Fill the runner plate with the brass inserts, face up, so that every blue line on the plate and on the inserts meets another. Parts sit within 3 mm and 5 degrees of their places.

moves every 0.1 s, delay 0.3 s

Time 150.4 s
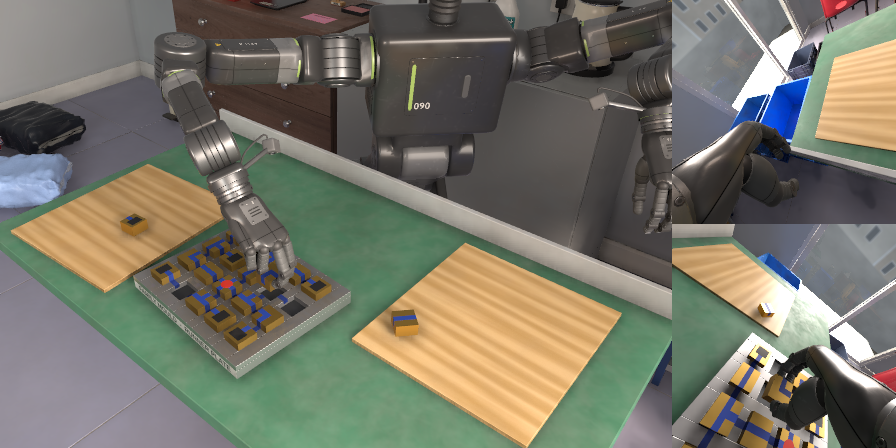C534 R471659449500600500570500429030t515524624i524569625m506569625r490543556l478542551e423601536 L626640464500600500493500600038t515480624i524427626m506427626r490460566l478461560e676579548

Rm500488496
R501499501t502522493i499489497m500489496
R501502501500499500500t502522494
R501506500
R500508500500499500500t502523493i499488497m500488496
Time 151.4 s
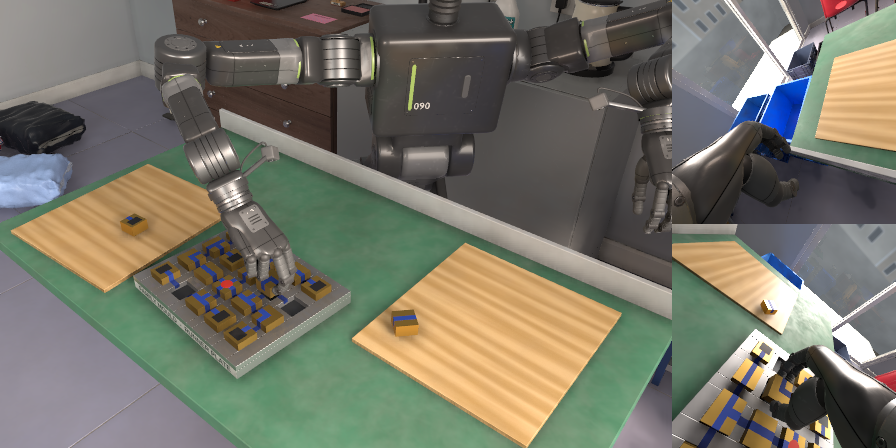C534 R471662449500600500571500430031t515524624i524569625m507569625r490543556l478542551e423602536 L626641464500600500493500600038t515480624i524427626m506427626r490460566l478461560e676579548

R501503501
hold
hold
R500500501t501514497i499493499m500493498
Rt501500500i500500501m500499500
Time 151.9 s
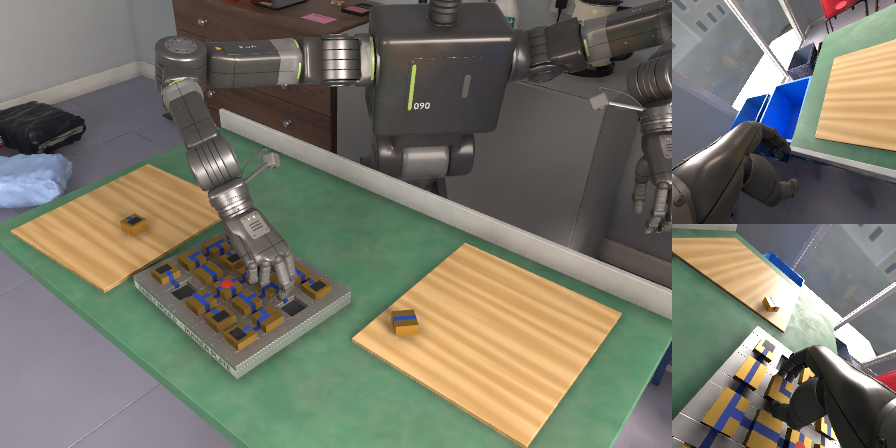C534 R471665449500600500571500430031t515524624i524569625m506569625r490543556l478542551e424603535 L626640464500600500493500600038t515480624i524427626m506427626r490460566l478461560e676578548

R501500501t500499500i500501500m500501500
Rt500499500i500502500m500502500
Rt500499500i500503500m500503500
Ri500503500
Rt500499500m500502500
Ri500503500m500502500
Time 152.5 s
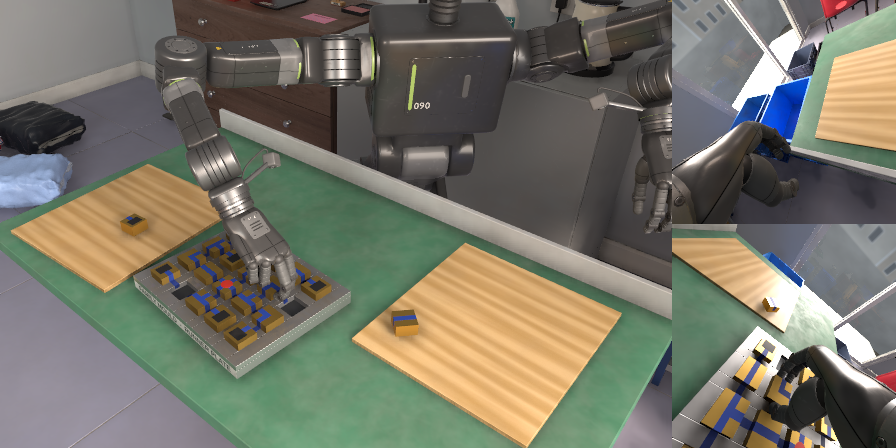C534 R471665449500600500571500430035t515521624i524571625m506571625r490543556l478542551e424603535 L626640464500600500493500600038t515480624i524427626m506427626r490460566l478461560e676579548

R500500501
Rm500501500
Rt500499499i500501499
R501499500
R501494500
R500484501i500498500
R491474507
R476468518500499500500t500500501i500498501r500499502l500499501
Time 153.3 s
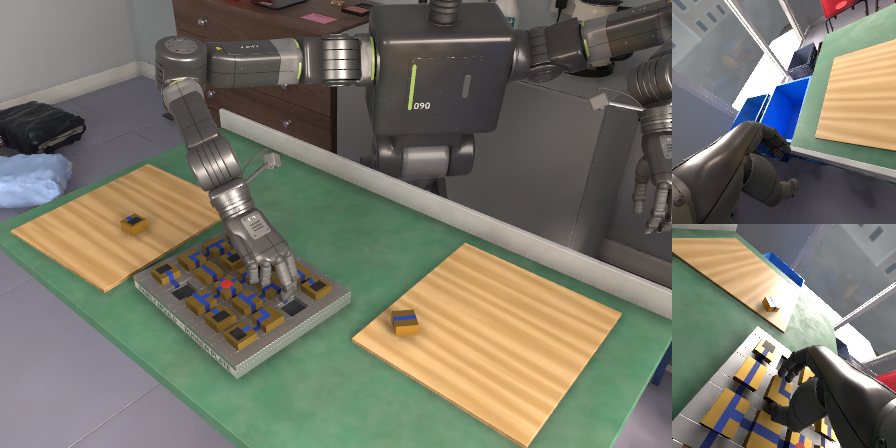C534 R471665449500600500571500430039t515520624i524574625m506573625r490543556l478542551e424603535 L626641464500600500493500600038t515480624i524427626m506427626r490460566l478461560e676579548

R461470529500498500500i500500501r500498504l500498504
R452479536500498500500t500501501r500496505l500499503
R447490539500498500500r500498506l501499505
R444496541500497500500r500500504
R444498541501497500500r500501503l500500503
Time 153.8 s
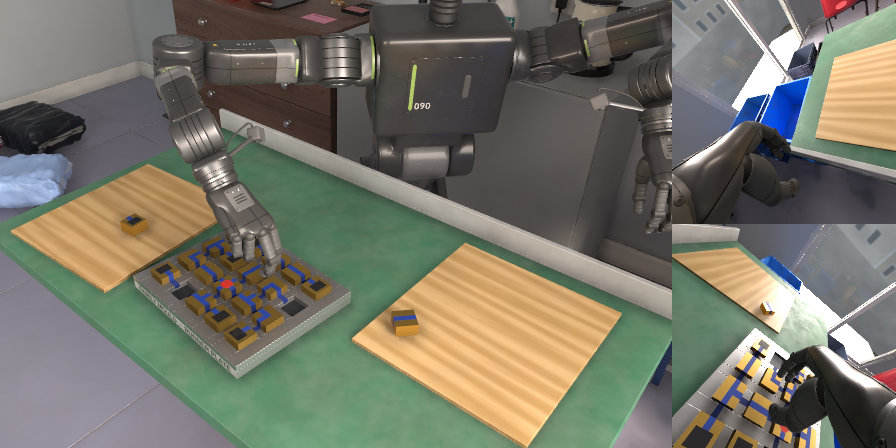C534 R465655453500600500572500430039t515519624i524573625m506573625r490543557l478541551e420604544 L626641464500600500493500600038t515480624i524427626m506427626r490460566l478461560e676579548

R445499541501497501500r500500502l500500502
R445499541501497501500r500500502l500500502e500521529
R445499540r500500502e501522525
R445501540501498500500
R445503541501497500500
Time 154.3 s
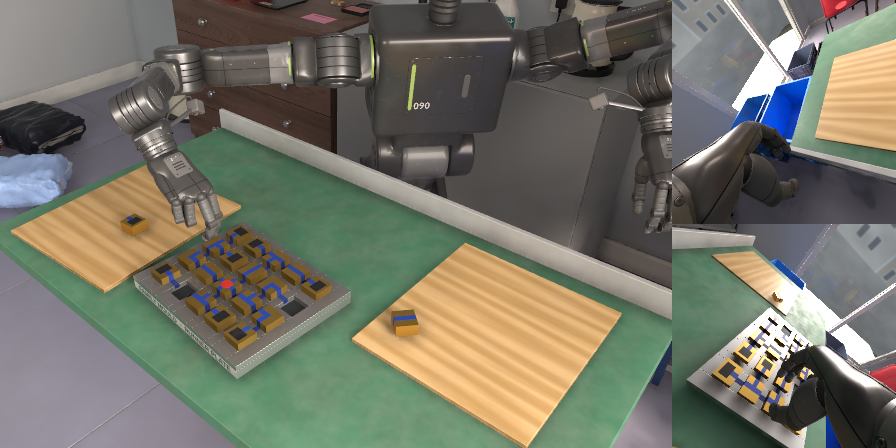C534 R435651475500600499575499434038t515520624i524573626m506573625r490541564l478540557e416615564 L626640464500600500493500600038t515480624i524427626m506427626r490460566l478461560e676579548

R449508538l501499501
R454515534500498501500
R467520525
R481520514501499501500
R493515505501499500500
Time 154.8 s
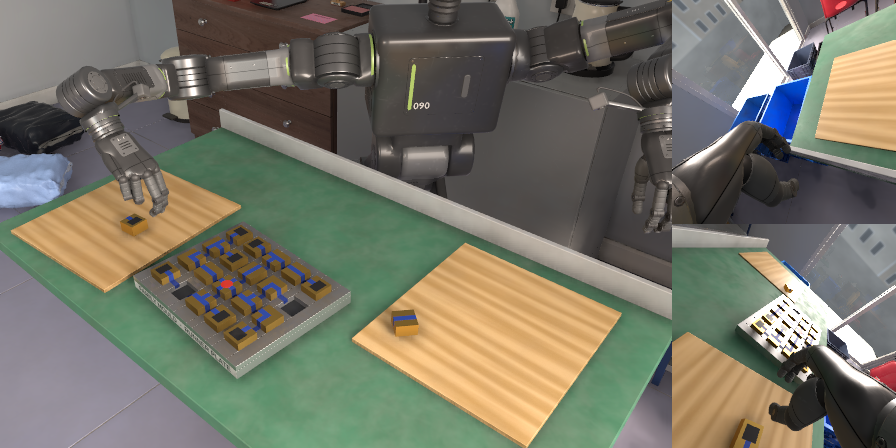C534 R410652492501600499577499437038t515520624i524573626m506573625r490541566l478540559e416623575 L626640464500600500493500600038t515480624i524427626m506427626r490460566l478461560e676579548

hold
hold
hold
hold
hold
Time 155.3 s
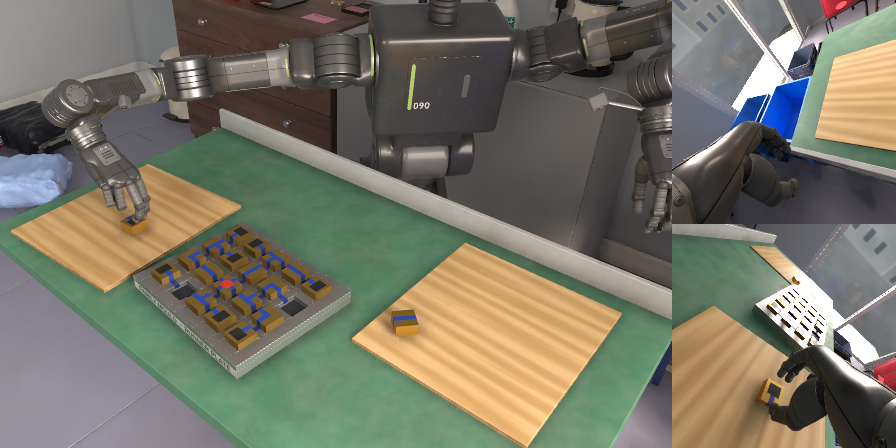C534 R398661501501600500578499438038t515520624i524573626m506573625r490541566l479539560e416624577 L626640464500600500493500600038t515480624i524427626m506427626r490460566l478461560e676579548

hold
R501499500
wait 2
R501502500500497500500t500497500i500504500m500503500
R502506501500495500500
R502509501t500497500i500503500m500503500
R501510501
R500509500
R500507500
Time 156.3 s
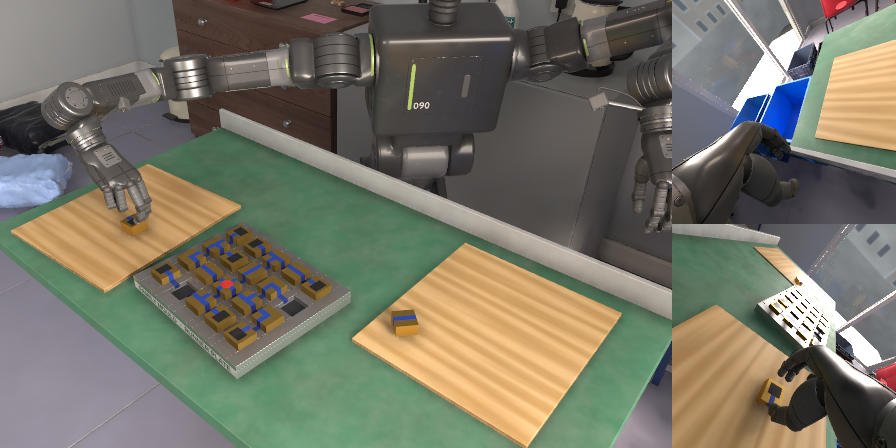C534 R398663501501600500581500441042t515519624i524576626m506576625r490541566l479539560e416624576 L626640465500600500493500600038t515480624i524427626m506427626r490460566l478461560e676579548

R501504500
R501502501e501506500
R501501501e501504501
Re500501500
hold
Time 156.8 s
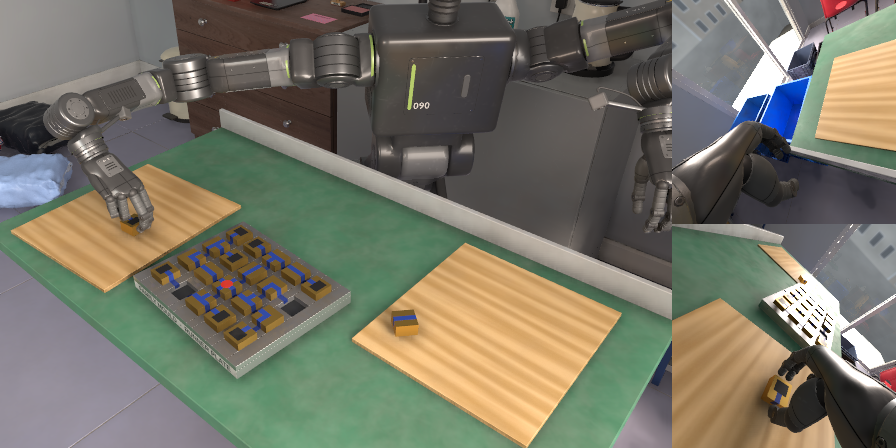C534 R398667501501600500581500442045t515517624i524577626m506577625r490541566l479539560e416624576 L626640464500600500493500600038t515480624i524427626m506427626r490460566l478461560e676579548

hold
hold
Rt500506500i500494500m500495500
R501499500
Ri500494500m500495500
Rt500505500i500495500m500495500
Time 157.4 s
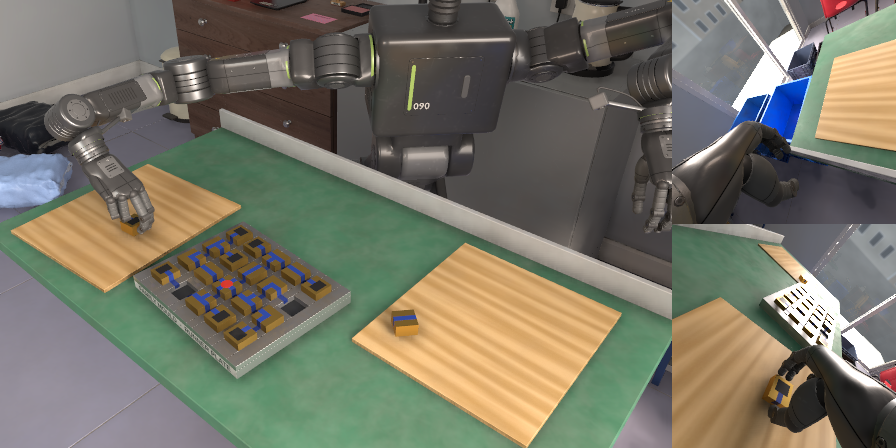C534 R398668501501600500581500442045t515517624i524577626m506577625r490541566l479539560e416625576 L626640464500600500493500600038t515480624i524427626m506427626r490460566l478461560e676579548

Rt500501500i500499500m500499500
Rt501515496i499492498m500494498r500500499l500500499
Rt503530490i498485496m499487495r500500497l500500497
Rt504539485i498481494m499483493
Rt504536485r500500497
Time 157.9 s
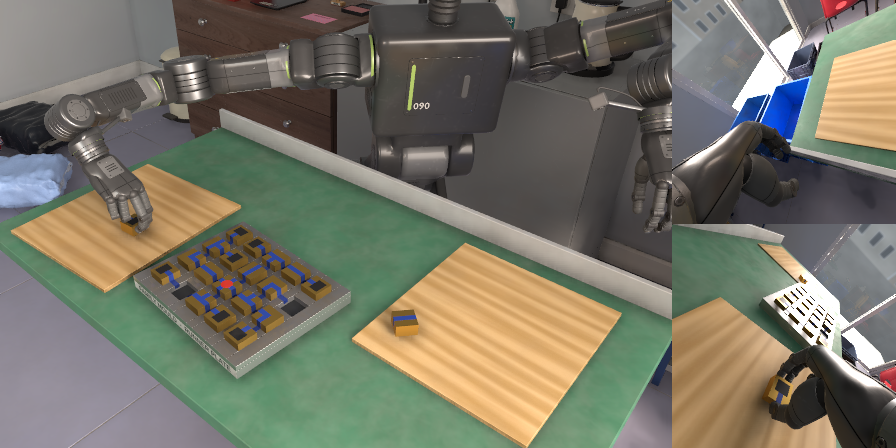C534 R398668501501600500581500442034t515522625i524570626m506571625r490541566l479539560e416625576 L626640464500600500493500600038t515480624i524427626m506427626r490460566l478461560e676579548

Rt504537485i498479493m500482493r500500497l501501497
R501499500t504534487i498480494m500483494
Rt503531489i498481495m500484495r500500497
Rt503527491i498485496m499487496r500500497l500500498
R501498501t502523493i498487496m499489496l500500498
R501492501t502518495i498490497m499492497r500501497l500500498
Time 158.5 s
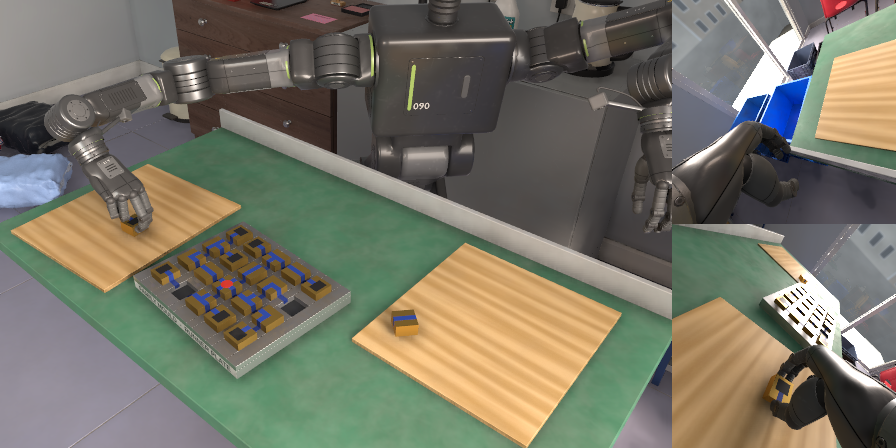C534 R398668501501600500581500442030t515525624i524569625m506570625r490540561l479539556e416625576 L626640464500600500493500600038t515480624i524427626m506427626r490460566l478461560e676579548

R502483500t501514497i499491498m500493498l500501498
R513475491t501513497i499492498m500494498
R531472477500501501500t502517496i499490498m500492498r499501499
R548475465500502501500t502521494i499489497m499491497l500501499
R556484460500503500500t503524493i499487497m499489496r499501499
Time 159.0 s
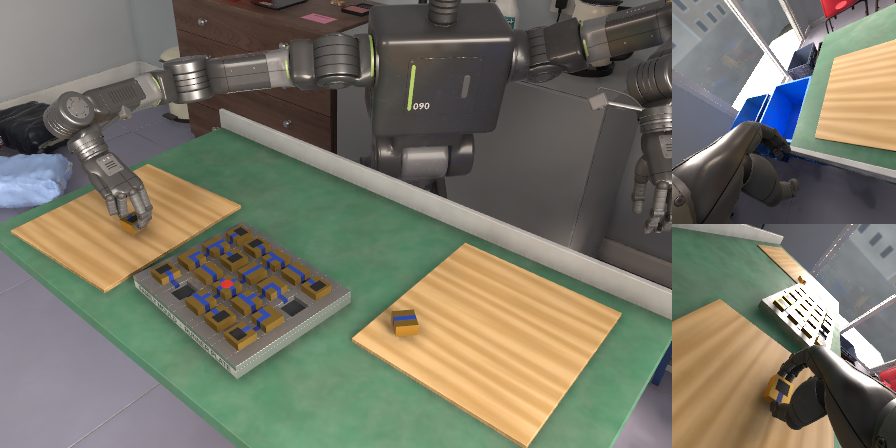C534 R399666501501600500581500441031t515524624i523569625m506570625r491541557l479540552e416625576 L626640464500600500493500600038t515480624i524427626m506427626r490460566l478461560e676579548

R559491457500504500500t503525493r500502499
R559495457499504500500t503525492i498487496
R559496457499504499500r500501500
R559497458499504499500
R560498456499504500500
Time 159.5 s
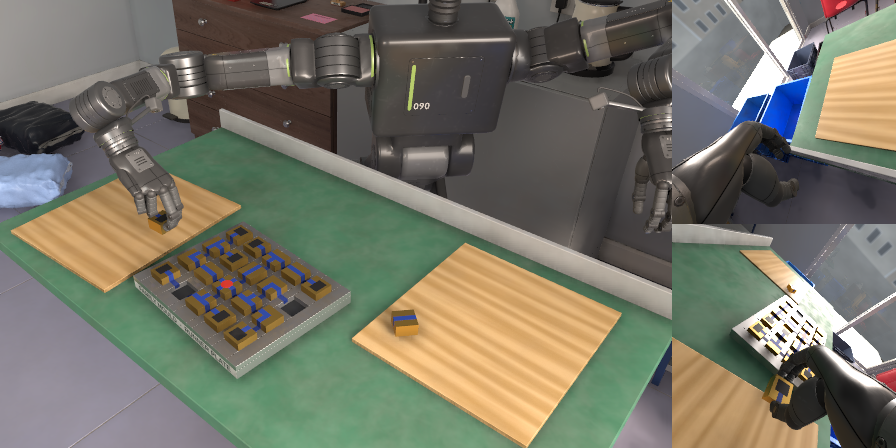C534 R420657484500600501579501438031t515524624i524569626m506569625r490542556l478542551e416619570 L626640464500600500493500600038t515480624i524427626m506427626r490460566l478461560e676579548

R559498456499504500500t502526492i499485496m500488496e508475456
R559498456499504500500e513471453 Le501502500
R560497457499504500500
R556497459499503500500t502525493i498486497
R553497462499503499500t502524493i498487497m499489496
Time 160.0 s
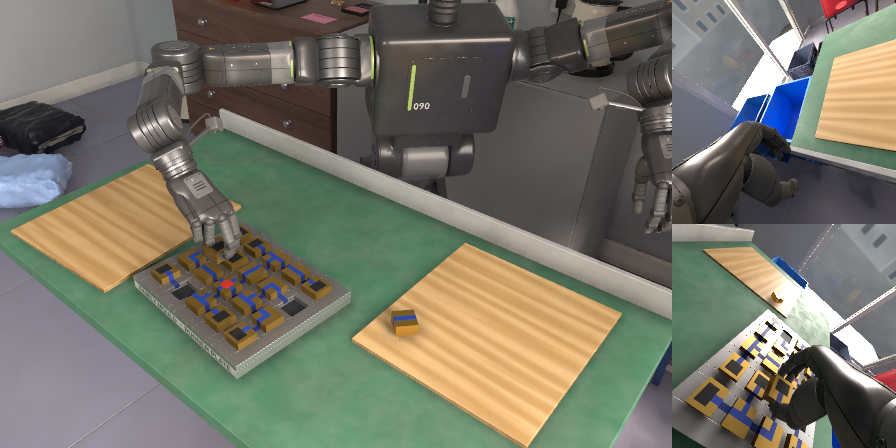C534 R450656463500600501575501433031t515524624i524569625m506569625r490543556l478542551e417609552 L626640464500600500493500600038t515480624i524427626m506427626r490460566l478461560e676578548

R541500470t502522494i498488497
R527504480499502500500t502521495i498489497m499491497
R513505489t502519495
R505502496t502518495i499490497m500492497
hold
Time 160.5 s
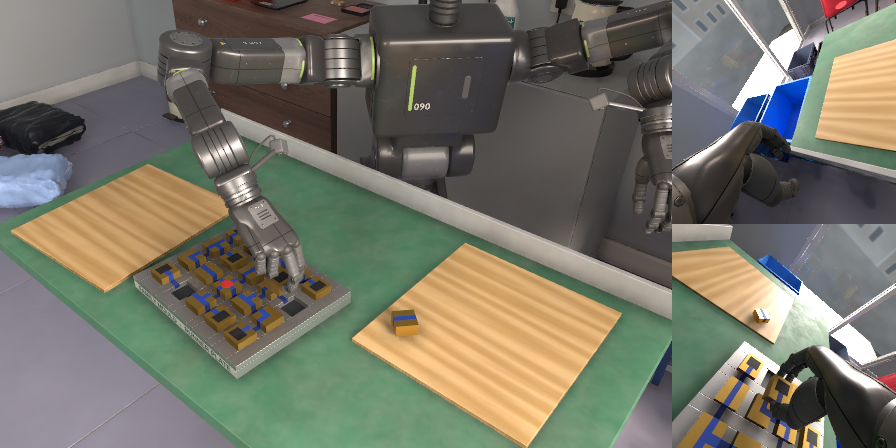C534 R477657443500600501571501430031t515524624i524569626m506569625r490543556l478542551e428598529 L626641464500600500493500600038t515480624i524427626m506427626r490460566l478461560e676579548

hold
Rt502523494i499488497m500490497
Rt502527492i498486496m500488496
Rt503528491
hold
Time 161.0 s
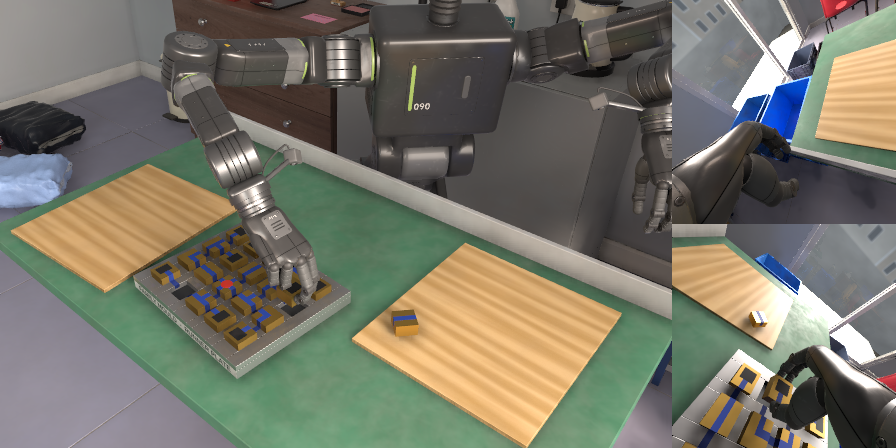C534 R480658440500600500571500429031t515523624i524569625m506569625r490543556l478542551e430598525 L626640464500600500493500600038t515480624i524427626m506427626r490460566l478461560e676579548

R499497502t503527492
hold
Rt503525493m499489496
R501498501t502523493i499488497
Rt502522494m499490497
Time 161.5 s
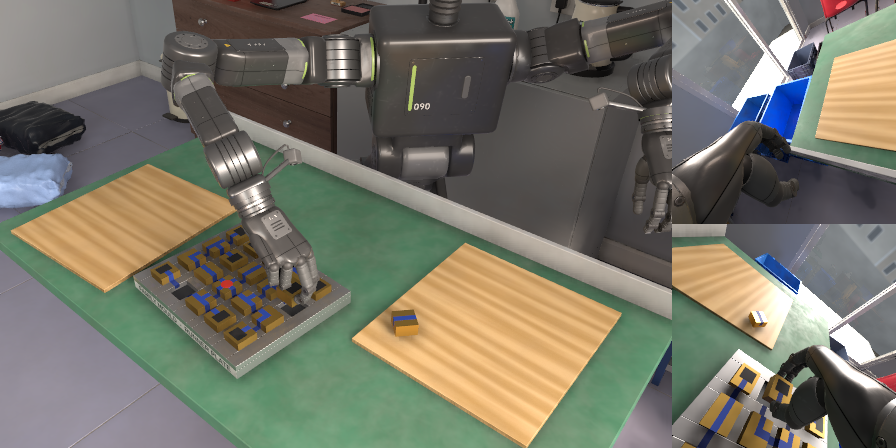C534 R480658440500600500571500429031t515524624i524569625m507569625r490543556l478542551e430598525 L626640464500600500493500600038t515480624i524427626m506427626r490460566l478461560e676579548

R501499501t502521494i499489497m499491497
R501503501500501500500t502520495
R501507501500502500500e500500498
R501508501e501499498
R501507500
R500506501
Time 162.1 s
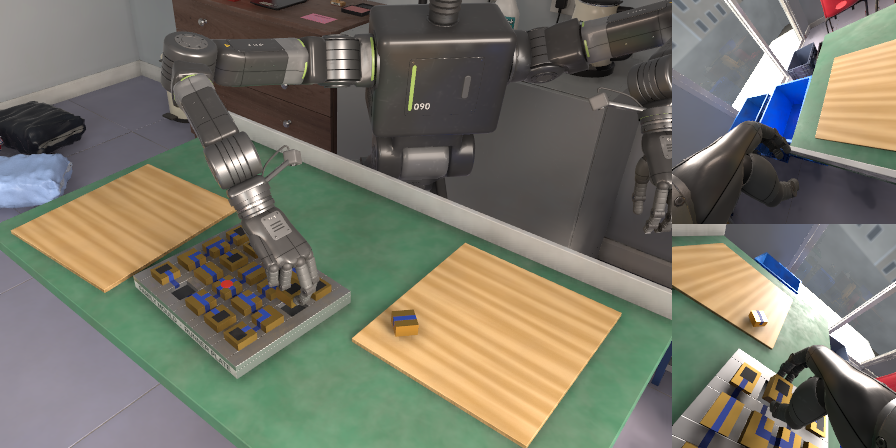C534 R480659440500600500570500429031t515524624i524569625m506570625r490543556l478542551e430598525 L626640464500600500493500600038t515480624i524427626m506427626r490460566l478461560e676579548

R500506501
R500505501e499508500
R501505501
R500503501
hold
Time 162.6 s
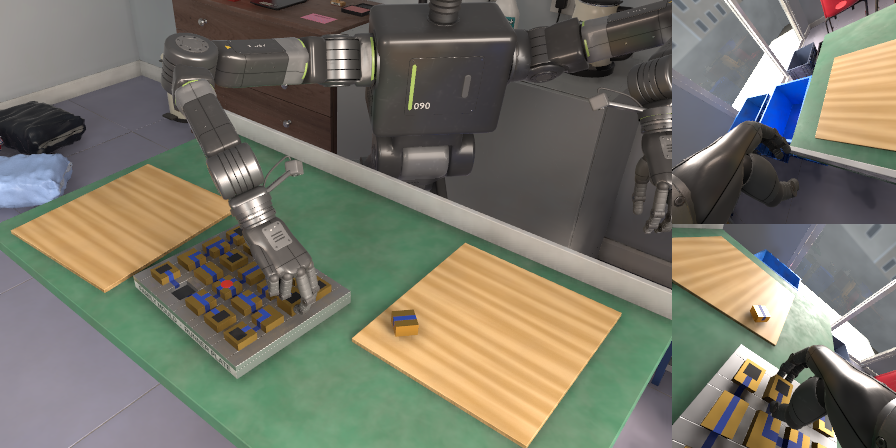C534 R480664440500600501569500428031t515523624i524569625m506569625r490543556l478542551e430599525 L626641464500600500493500600038t515480624i524427626m506427626r490460566l478461560e676579548

hold
hold
Rt501511498i499495499m500495499
Rt500501500i500500501m500499500
Rt500499500i500501500m500501500
R500501501t500499500i500502500m500502500
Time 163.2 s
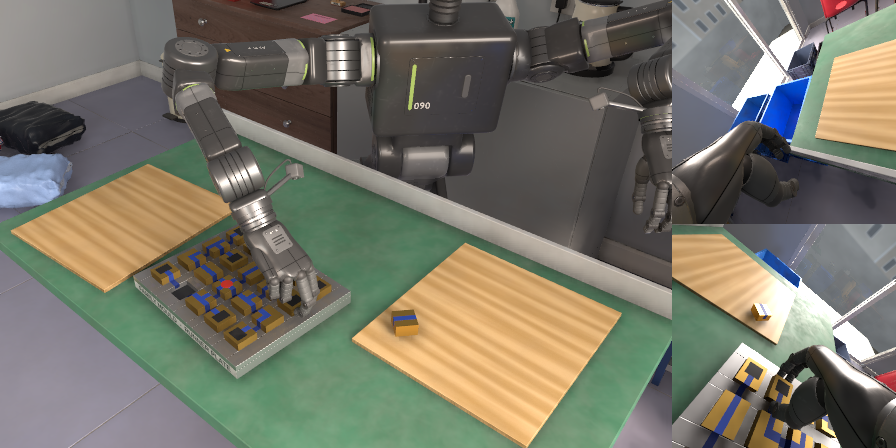C534 R480665440500600501569500428031t515523624i524569625m506569625r490543556l478542551e430600525 L626641464500600500493500600038t515480624i524427626m506427626r490460566l478461560e676579548

Rt500499500i500503500m500503500
Rt500498500i500503500m500503500
Rt500498500i500503500
Rt500497500m500502500
Ri500502500
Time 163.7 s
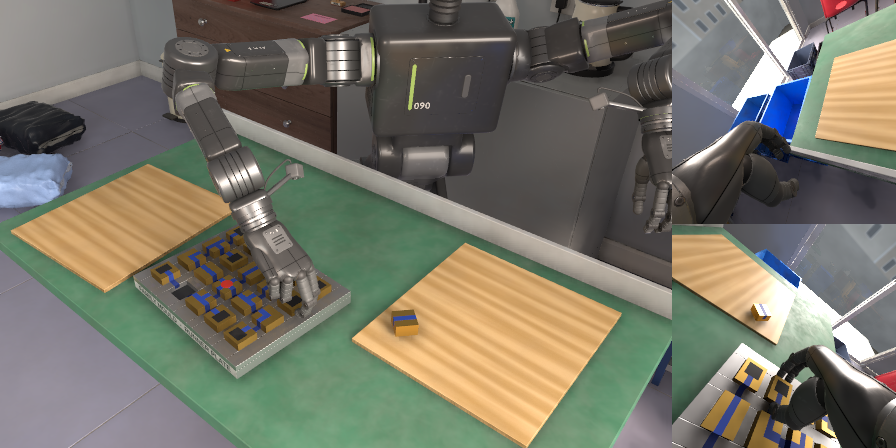C534 R480665440500600500569500428035t515521625i524571626m506571625r490543556l478542551e430600525 L626641464500600500493500600038t515480624i524427626m506427626r490460566l478461560e676579548

hold
Rt500497500i500502500
R500500501
hold
R501499501
R501494501i501500500
R501486501
R510476499499505500500i500499500
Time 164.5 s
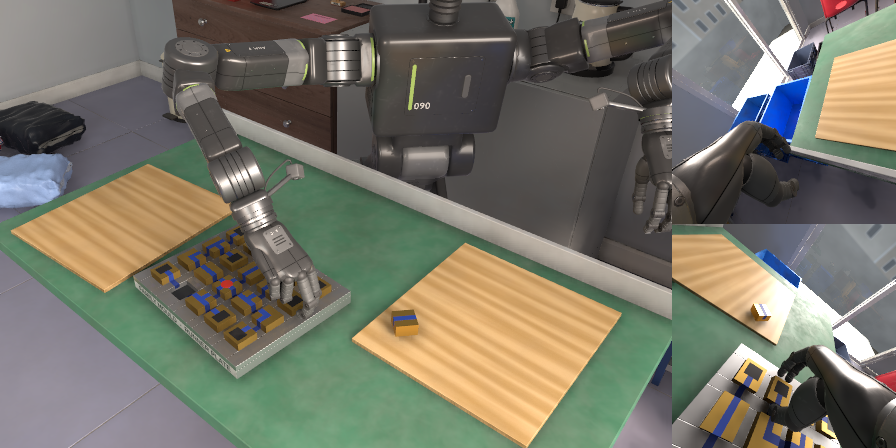C534 R480665440500600500569500428040t515519624i524574625m506574625r490543556l478542551e430600524 L626641464500600500493500600038t515480624i524427626m506427626r490460566l478461560e676579548

R526470496499512500500t500501500m500499500r500500503l500499501
R544473494500517500500t500502500i499499500r500498506l500498505
R556482491500521500500t500503500r500496505l500499504e527477474
R561492490500523500500r500498505l501499506
R563499490500524500500r500501503
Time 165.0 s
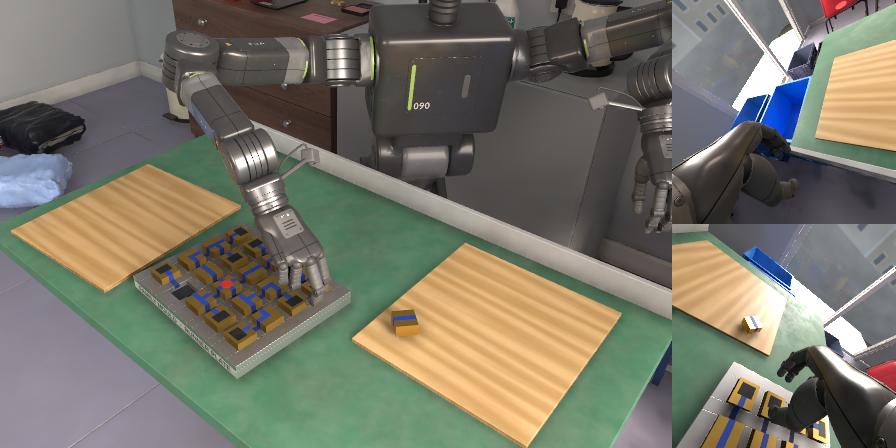C534 R485658439500600500564500423042t515517624i524574625m506574625r490543556l478541551e431597524 L626640464500600500493500600038t515480624i524427626m506427626r490460566l478461560e676579548

R559504492500523500500r500501504l501499504
R554510493499520500500r500500502l500500502e549488468
R538516495499515499500e537500475
R521518497500510499500r500499501l500500501e520511483
R507513499500505499500e506513491
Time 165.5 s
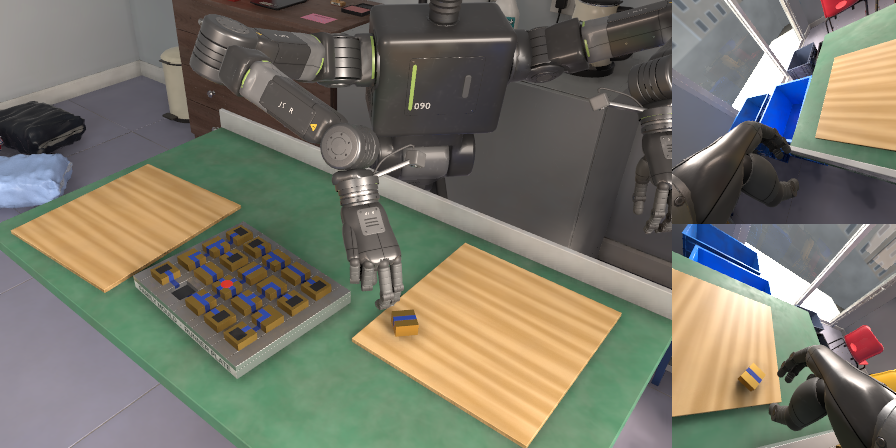C534 R517655434500600501527501404038t515520625i524573625m506573625r490541565l479539558e450586509 L626641464500600500493500600038t515480624i524427626m506427626r490460566l478461560e676579548

Re501509497
hold
hold
hold
hold
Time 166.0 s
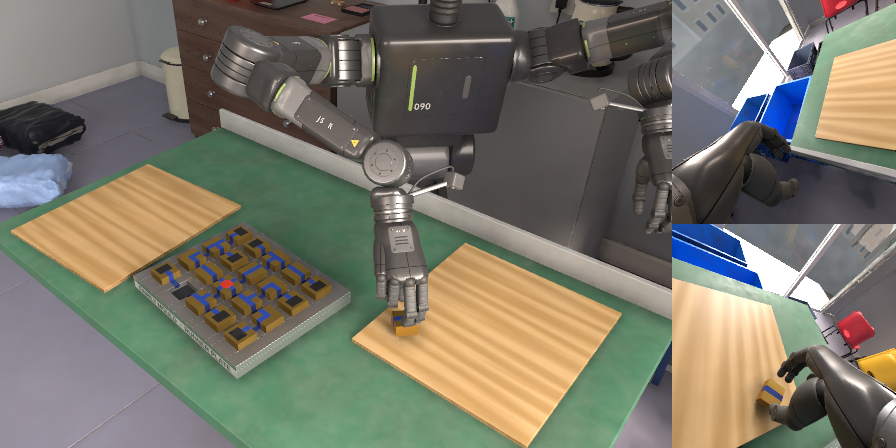C534 R525661432500600500516500401038t515520625i524573625m506573625r490540566l479539560e460588501 L626641464500600500493500600038t515480624i524427626m506427626r490460566l478461560e676579548

hold
R499499501
R498499501
hold
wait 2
R500503501500502500500t500497500i500503500m500504500
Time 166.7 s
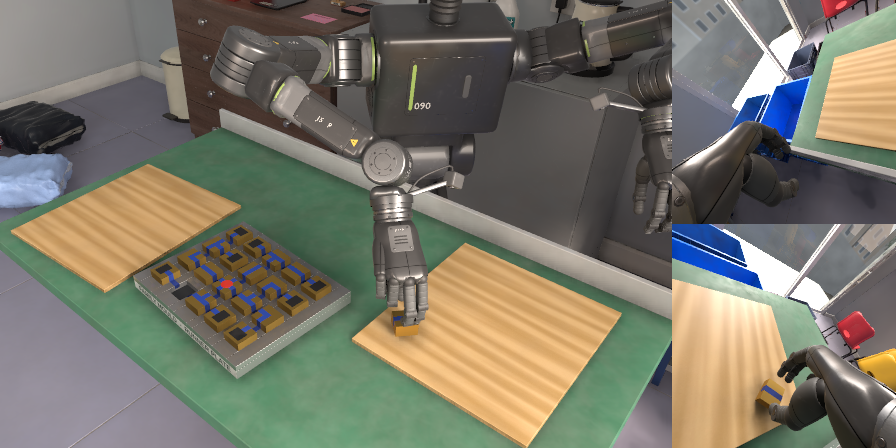C534 R525661432500600500516500401038t515520625i524573625m506573625r490540566l479539560e459588501 L626641464500600500493500600038t515480624i524427626m506427626r490460566l478461560e676579548

R500508501500504500500
R500511502
R499510501
R499509501
R499507501
R500505501
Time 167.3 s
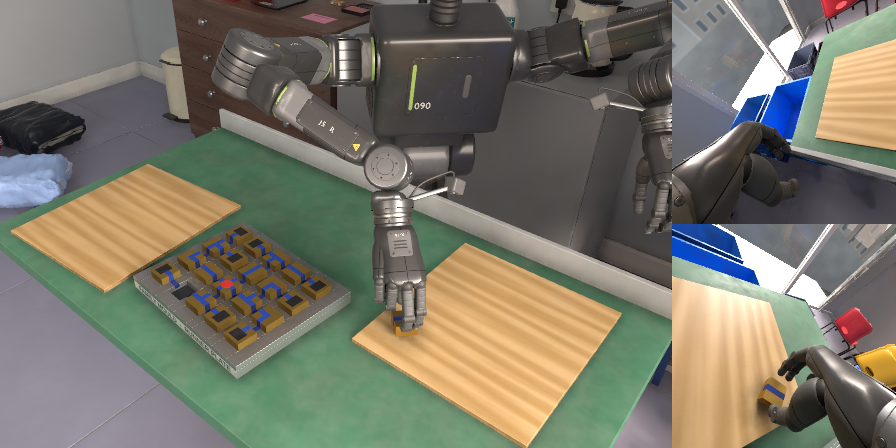C534 R525664432500600500512500401044t515518624i524576625m506577625r490540566l479539560e460590501 L626641464500600500493500600038t515480624i524427626m506427626r490460566l478461560e676579548

R500503501
hold
R499500501
hold
hold
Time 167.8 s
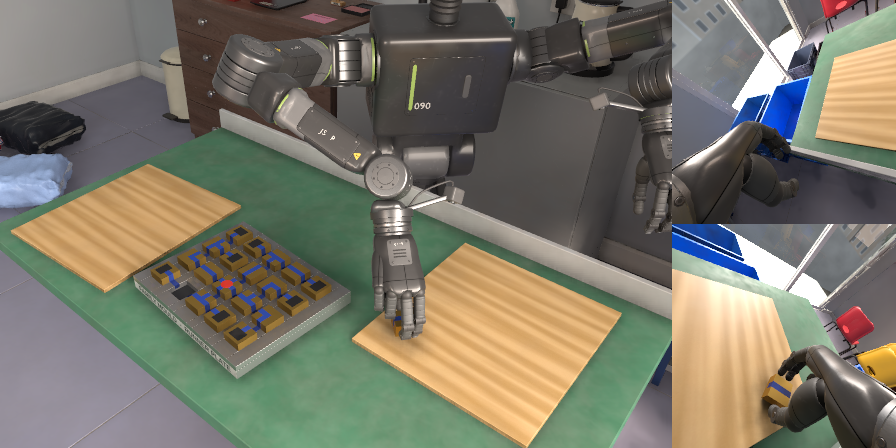C534 R525668432500600500512500401044t515517624i524576625m506577625r490540566l479539560e460592500 L626641464500600500493500600038t515480624i524427626m506427626r490460566l478461560e676579548

Rt500506500i500495500m500495500
hold
Rt500506500i500495500m500495500
Rt500505500i500495500m500495500
Rt500501500i500499500m500499500
Rt501515496i499492498m500493497r500500499l500500499
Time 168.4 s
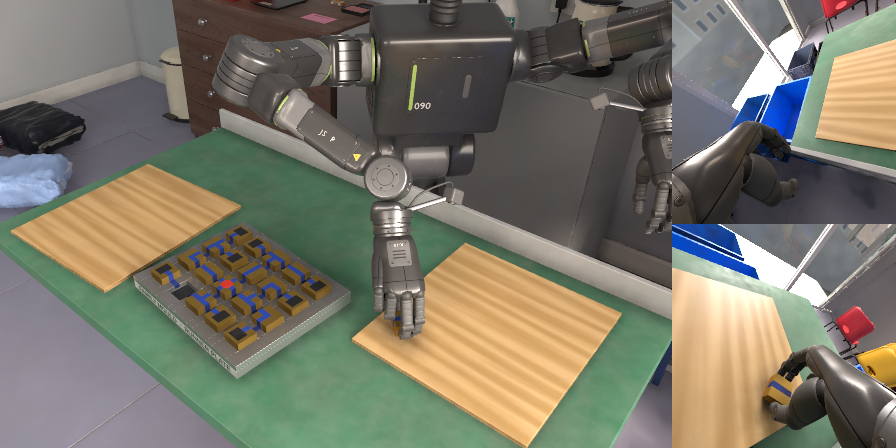C534 R525668433500600500512500401036t515522625i524572625m506573625r490540566l479539560e460592500 L626641464500600500493500600038t515480624i524427626m506427626r490460566l478461560e676579548

Rt503530490i498485496m500487495r500500497l501500497
Rt504538484i498481494m499482493
Rt504537484i498481494r500500497
Rt504538484i498479494m499481493r500500497l501500497
Rt504536485i498480494
R500499501t504533487i498481495m500483494r500500497
Rt503529490i498484496m500486495r500500497l500500498
R500498501t503523493i498487497m500488497l500500498
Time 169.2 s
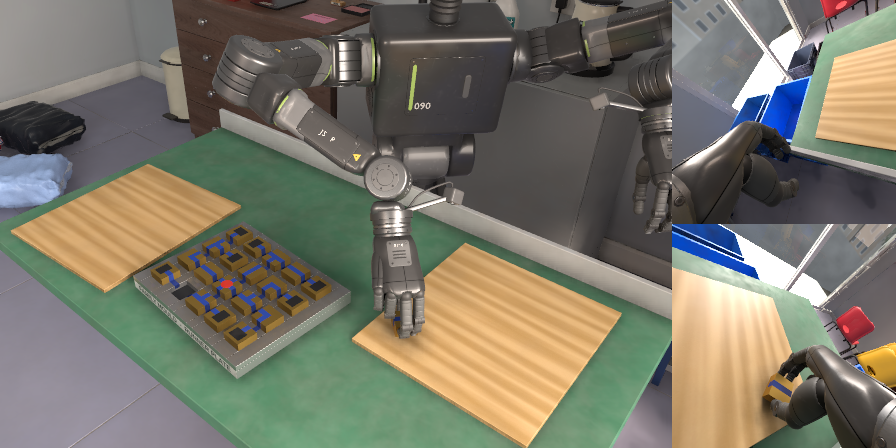C534 R525668433500600500512500401030t515526624i524570625m506571625r490540562l479539556e460592500 L626641464500600500493500600038t515480624i524427626m506427626r490460566l478461560e676579548

R499492501t502519494i498489497m499490497r500501497
R499484501500501500500t502516496i499491498m499492498l500501498
R487476503499504500500t501514497i499492498m500493498
R467472507500509500500t502517496i499490498m500491497r499501499e479486518
R448475511500514500500t502522494i499488497m500489496r499502499l500501499e469487525
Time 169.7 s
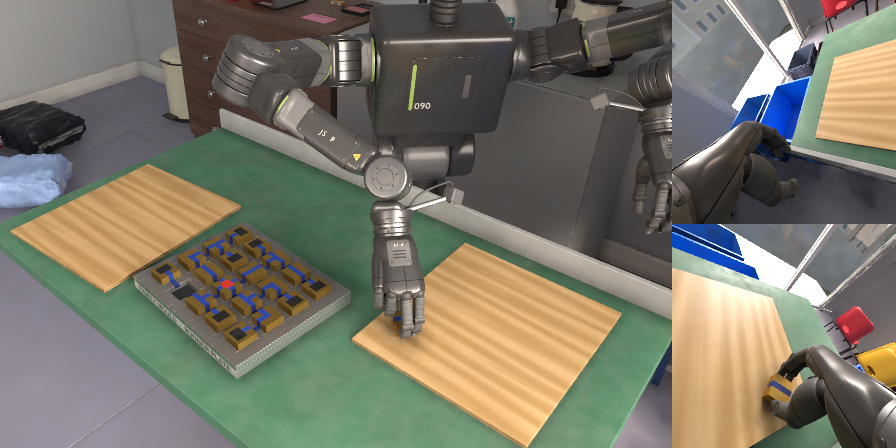C534 R525668433500600500512500401031t515525624i524570626m507571625r490540559l479539553e460592500 L626641464500600500493500600038t515480624i524427626m506427626r490460566l478461560e676579548

R438483513500517500500t502523493
R435491514500518500500t502524493i499487497m499488496l500501500e461511528
R434495513500519500500r500501499l500501500e463514529
R433497513501520500500
R434498513501520500500
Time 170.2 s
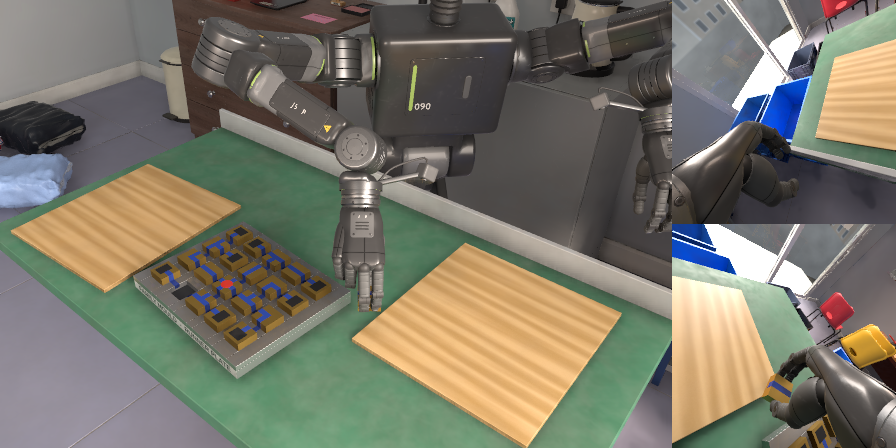C534 R510658435500600500498500400031t515524624i524570625m506570625r490542556l479541551e448587509 L626640464500600500493500600038t515480624i524427626m506427626r490460566l478461560e676579548

R434498514500521501500e473517529
R435498513500520501500
R434499514500520501500
R434498513500519500500
R437498513500518500500
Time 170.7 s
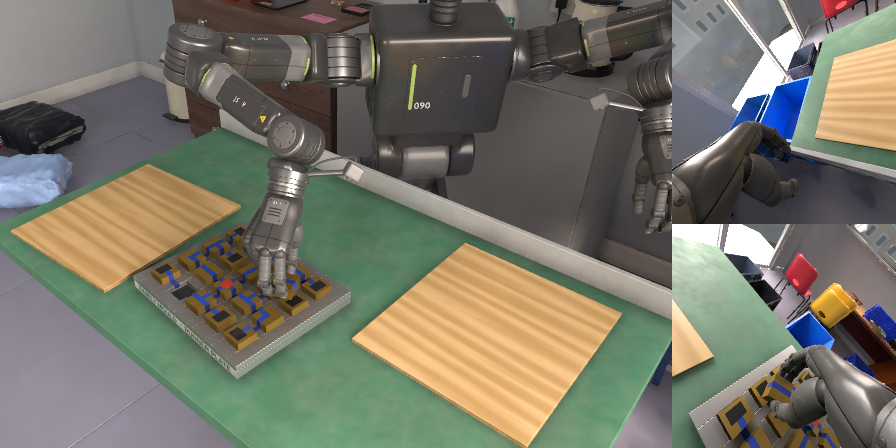C534 R474656442501600500461500408031t515524624i524570626m506570625r490543556l478542551e431594525 L626641464500600500493500600038t515480624i524427626m506427626r490460566l478461560e676579548

R442498512500515501500t502523494i498488497m500490497
R455501510500511501500
R471505507500508501500
R486505503
R495502502t502521494i499489497
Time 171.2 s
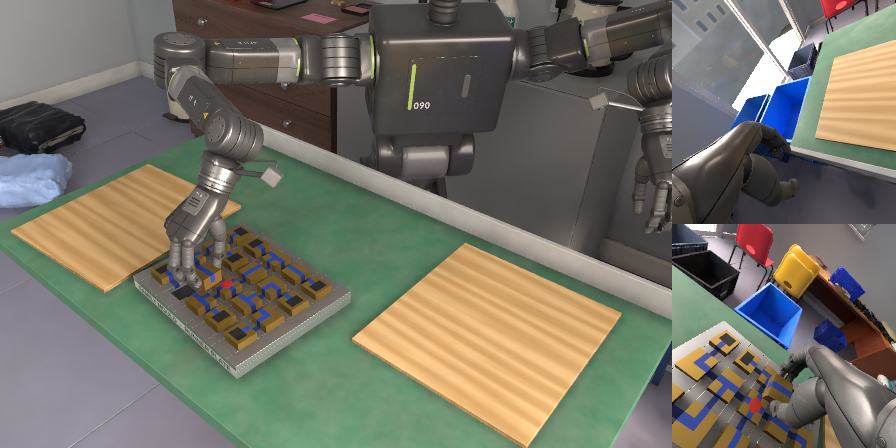C534 R441656448501600500434500425031t515524624i524570626m506570625r490543556l478542551e422602539 L626640464500600500493500600038t515480624i524427626m506427626r490460566l478461560e676579548

Rt502520494m500490497
Ri499490498m500491497
Rt502519495
Rt502520495
hold
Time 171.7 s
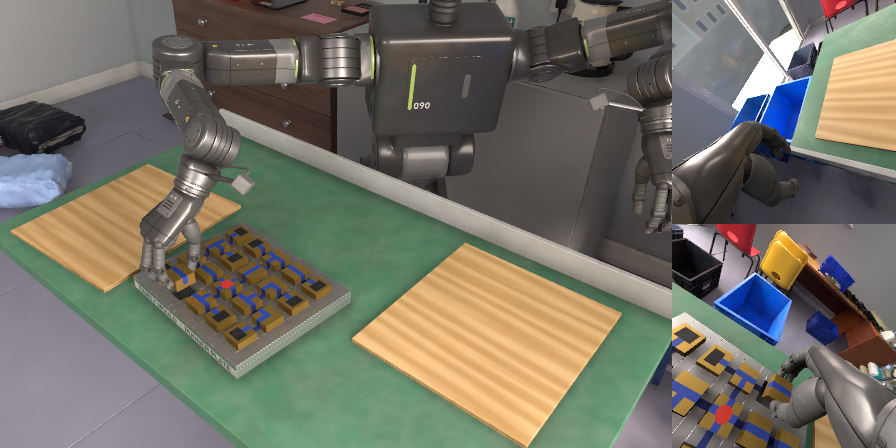C534 R433659450500600500429500429031t515524625i524570625m506570625r490543556l478542551e421604542 L626641464500600500493500600038t515480624i524427626m506427626r490460566l478461560e676579548

R502497501
R503497501e502496498
hold
hold
Rt502519495
